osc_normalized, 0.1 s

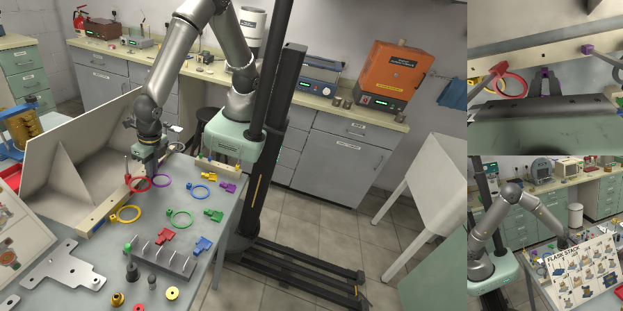R 188 468 50, 0 0 -100, -10 -99 0, 13. Base. Camera -189 986 591, 18 -79 -58, -94 -32 14

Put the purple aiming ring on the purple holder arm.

[-0.013, -0.037, 0.026, 0.000, 0.000, 0.000, 0.99, 0.000, 0.000, 0.000]
